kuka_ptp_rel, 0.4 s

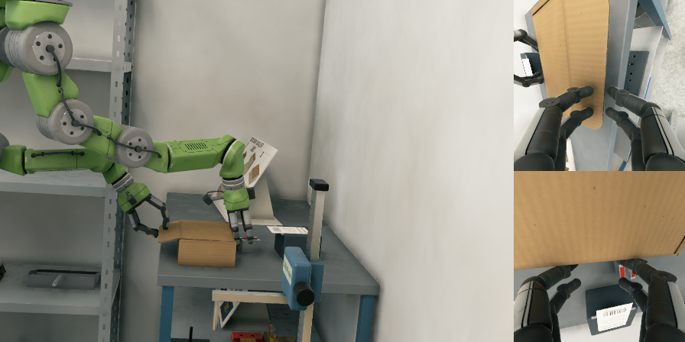R joints -15 23 35 36 29 -90 -33, 666 -27 65, 28 11 -95, 24 95 18, 60, tips 18 -38 147, 18 38 147, -18 38 147, -18 -38 147. L joints -19 -46 47 95 16 -64 20, 456 78 62, 63 -19 -75, -72 21 -66, 18, tips 18 18 147, 18 -16 146, -18 -16 146, -18 18 147. Torso joints 812. Base. Camera -85 -1720 537, 41 90 -15, 91 -41 8

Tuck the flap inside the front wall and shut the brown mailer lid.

R: PTP_REL {A1 0.04, A2 0.34, A3 -0.30, A4 -0.23, A5 -0.03, A6 0.18, A7 -0.12}
R: GRIP(60.6)
L: PTP_REL {A1 0.16, A2 2.72, A3 -9.65, A4 -2.50, A5 -8.62, A6 27.07, A7 -7.07}
L: GRIP(19.9)
L: SET_index({index_x 0.0, index_y -1.5, index_z 1.4})
L: SET_middle({middle_x 0.0, middle_y -2.3, middle_z 1.1})
